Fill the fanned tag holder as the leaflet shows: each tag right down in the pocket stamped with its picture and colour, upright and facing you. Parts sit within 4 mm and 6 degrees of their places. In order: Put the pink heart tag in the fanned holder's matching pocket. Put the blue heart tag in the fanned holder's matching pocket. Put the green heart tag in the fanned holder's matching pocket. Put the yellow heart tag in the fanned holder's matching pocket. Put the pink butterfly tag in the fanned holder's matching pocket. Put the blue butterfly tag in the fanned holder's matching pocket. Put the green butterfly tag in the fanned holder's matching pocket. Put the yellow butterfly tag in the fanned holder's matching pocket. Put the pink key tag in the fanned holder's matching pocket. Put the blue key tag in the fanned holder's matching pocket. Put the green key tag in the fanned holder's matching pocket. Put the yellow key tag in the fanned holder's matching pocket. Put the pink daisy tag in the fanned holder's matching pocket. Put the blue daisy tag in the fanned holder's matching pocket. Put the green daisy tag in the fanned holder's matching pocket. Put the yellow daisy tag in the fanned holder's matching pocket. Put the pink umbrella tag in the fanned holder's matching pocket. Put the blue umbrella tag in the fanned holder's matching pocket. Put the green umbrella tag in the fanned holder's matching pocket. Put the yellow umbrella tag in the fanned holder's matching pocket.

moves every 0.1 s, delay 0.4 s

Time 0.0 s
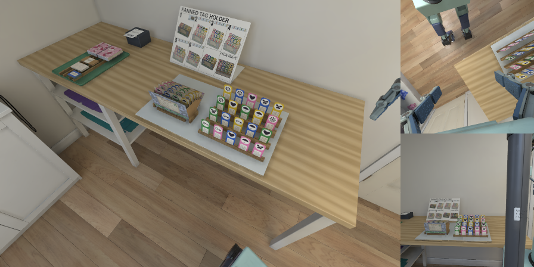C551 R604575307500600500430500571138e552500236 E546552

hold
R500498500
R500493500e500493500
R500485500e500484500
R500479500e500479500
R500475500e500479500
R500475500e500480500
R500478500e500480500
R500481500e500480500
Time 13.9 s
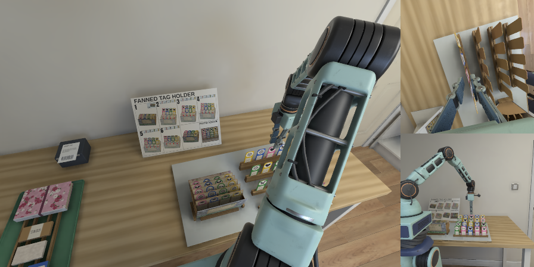C545 R581656391500600500526500404020e558532325 E485545

hold
R500500500500500500480
hold
hold
hold
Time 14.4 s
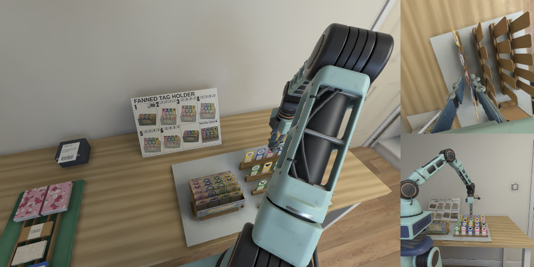C545 R581662391500600500526500403020e559535327 E485545

hold
hold
hold
hold
R500487500
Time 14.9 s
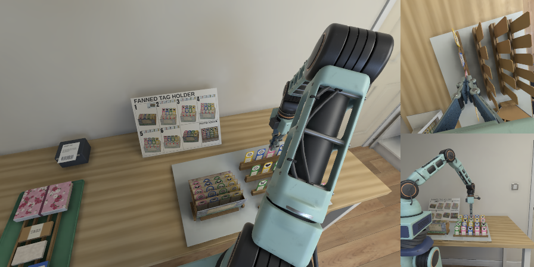C545 R581662391500600500526500403001e559535327 E485545

R500472500
R500459500
R499453500
R495451499
R487456497497500500500
R472473495492500499500
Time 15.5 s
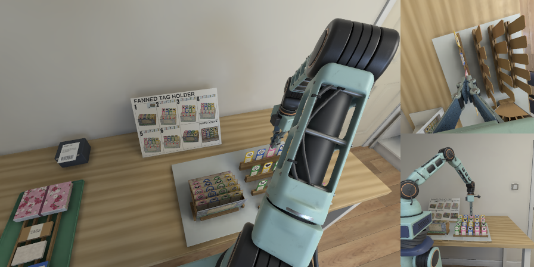C545 R581656391501600500526500404000e558532325 E485545

R458494493488500497500
R450508491487500496500
R450512490488500497500
R451513490488500498500
R451512491488500497500
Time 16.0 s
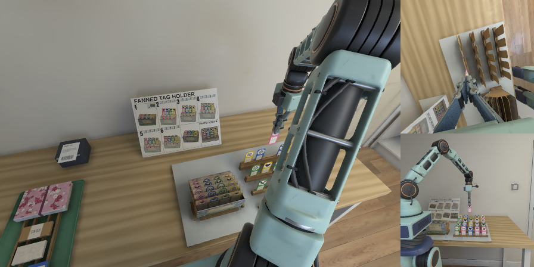C545 R572633389502600493526493404000e548523320 E485545

R451512491488500497500
R451512491488500497500
R451512491488500497500
R451512491488500497500
R450512490488500497500
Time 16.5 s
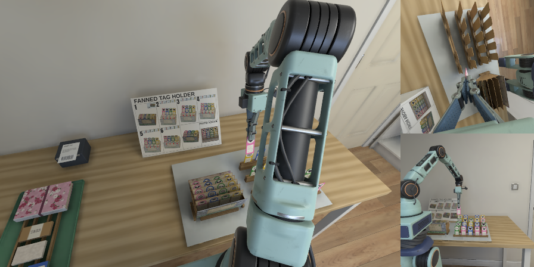C545 R548639384508596473525471408000e538527327 E485545

R451512490488500498500
R450512490488500498500
R450512491488501497500
R451512491488501497500
R454512490488500497500
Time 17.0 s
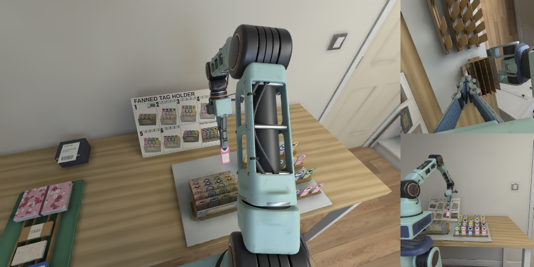C545 R518646379514585450523448418000e522542341 E485545

R469513489492500498500
R484513488496500499500
R495507492
hold
hold
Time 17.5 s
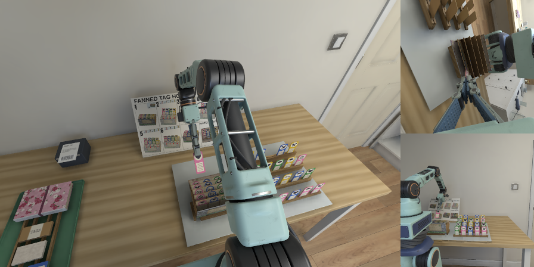C545 R494651374519572433519431430000e510559348 E485545

hold
R502504497
R503509494
R503512493
R502512493500501501500
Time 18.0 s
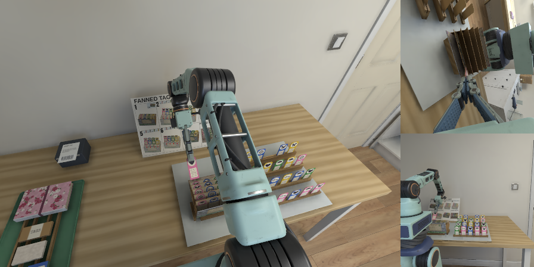C545 R490655370519570431518428433000e507562349 E485545

R502512492
R503511490500500500500
R504515485
R505518481
R505516482
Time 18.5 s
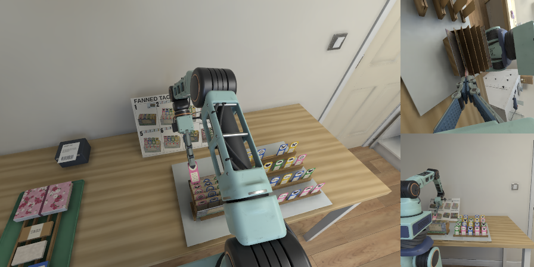C545 R491660367518569430518428433000e508562349 E485545

R504513486
R502509492
R501505496500500500514
hold
hold
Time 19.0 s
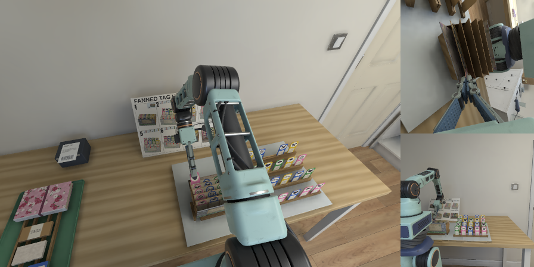C545 R493668359519569431518428433000e509560349 E485545

hold
hold
hold
R499490509
R501481517501500500500
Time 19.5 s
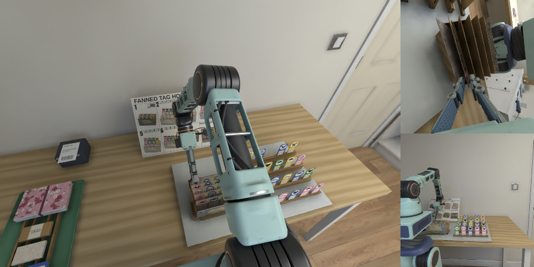C545 R494670357519569431518428433020e509560349 E485545

R518481513505500501500
R537485504509500503500
R548490495511500503500
R551494491511500503500
R551496489511500503500
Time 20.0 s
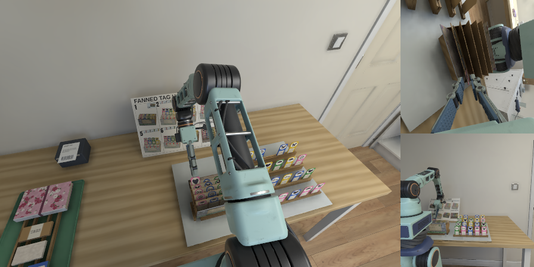C545 R497664361518572433518430431020e512556347 E485545

R552496489511500503500
R551495489511500503500
R550495490511500502500
R551496489511500502500
R552496489511499502500
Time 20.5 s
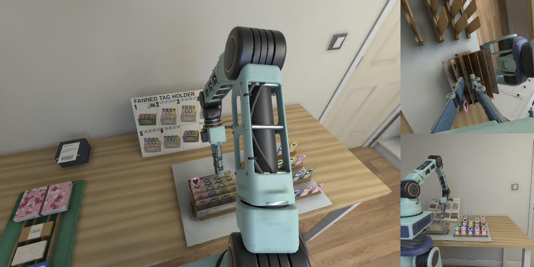C545 R521661358513584448522446419020e525538338 E485545

R552496489511499503500
R550496489511500503500
R551496490511500502500
R552496490511500502500
R550496489511500503500
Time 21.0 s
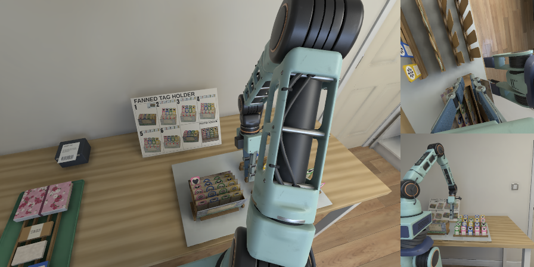C545 R552658351508595469525468409020e542522320 E485545

R550497489511500503500
R549501490510500502500
R545508490509500502500
R529517494506500501500
R514521497504500500500
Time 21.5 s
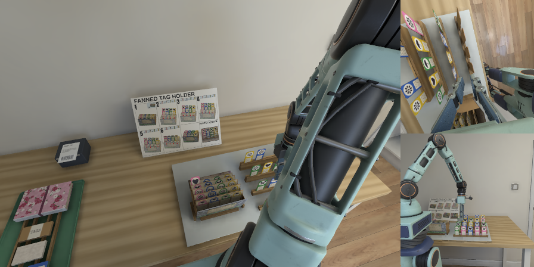C545 R580656346502599490526490404020e555516305 E485545

R503514500
hold
R500500500
hold
R500501501
